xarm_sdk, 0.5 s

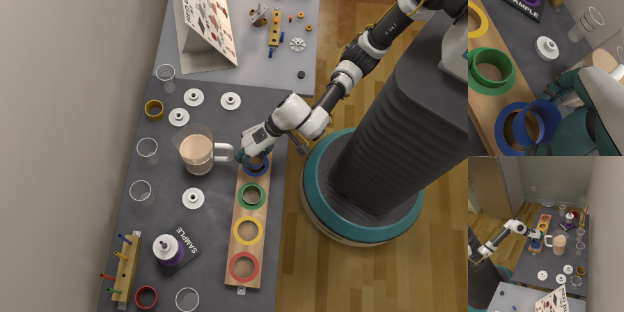R 442 -344 87, 0 0 -100, 89 -46 0, 53, tips 15 12 124, 24 79 125, 7 80 125, -10 43 56, -22 42 51. Base. Camera 838 -123 1275, -28 -22 -93, -61 80 0
arm.set_servo_cartesian([442.3, -343.8, 87.0, -179.9, 0.3, 62.3])
arm.set_gripper_position(465)
arm.move_thumb(15.1, 11.9, 124.4)
arm.move_index(23.9, 78.9, 125.2)
arm.move_middle(6.6, 79.9, 125.0)
arm.move_ring(-10.0, 43.1, 55.8)
arm.move_little(-21.8, 41.7, 50.6)
base.move(0.0, 0.0, 0.0)

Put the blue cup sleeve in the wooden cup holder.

arm.set_servo_cartesian([442.9, -341.7, 60.8, -179.4, -1.0, 62.3])
arm.set_gripper_position(337)
arm.move_thumb(15.2, 23.2, 123.5)
arm.move_index(23.6, 72.7, 125.0)
arm.move_middle(6.5, 73.6, 123.9)
arm.move_ring(-10.1, 43.4, 55.7)
arm.move_little(-21.4, 41.7, 50.5)
